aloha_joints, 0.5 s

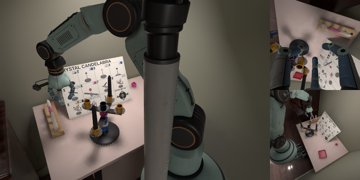R joints -21 24 93 -4 55 51, 480 183 239, 2 -1 -100, 89 -46 2, 46, tips 0 -31 147, 27 15 147, -27 15 147. Torso joints 273. Base. Camera -165 403 769, 54 -59 -59, -70 -71 7
[-0.368, 0.425, 1.623, -0.078, 0.952, 0.888, 0.32, 0.000, -0.031, 0.147, 0.027, 0.015, 0.147, -0.027, 0.015, 0.147, 0.273, 0.000, 0.000, 0.000]

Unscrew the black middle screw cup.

[-0.233, 0.161, 1.977, -0.047, 0.861, 0.805, 0.32, 0.000, -0.031, 0.147, 0.027, 0.015, 0.147, -0.027, 0.015, 0.147, 0.273, 0.000, 0.000, 0.000]
